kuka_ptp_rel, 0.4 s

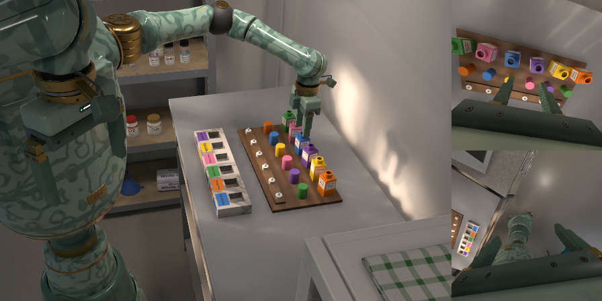R joints 137 39 -103 95 -101 128 -170, 408 -202 500, 0 0 -100, 0 -100 0, 110. L joints 84 78 -100 75 118 -85 68, 406 582 138, 0 -1 -100, 72 -69 1, 50. Torso joints 435. Base. Camera 822 -502 879, -44 68 -59, 84 54 0

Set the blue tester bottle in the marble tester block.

R: PTP_REL {A1 0.01, A2 0.05, A3 0.00, A4 0.04, A5 0.00, A6 0.00, A7 -0.01}
L: PTP_REL {A1 -5.41, A2 -2.66, A3 0.29, A4 -12.58, A5 3.29, A6 4.88, A7 -10.45}
